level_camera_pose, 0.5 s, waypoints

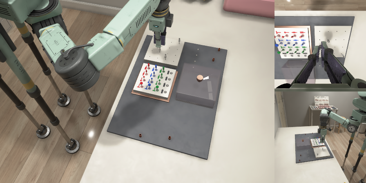R 39 730 707, 0 100 1, 31 -1 95, 4. Base. Camera 1628, -5 83 55, 100 6 0
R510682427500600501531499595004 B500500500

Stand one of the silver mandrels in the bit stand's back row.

R515684388500600500531500595000
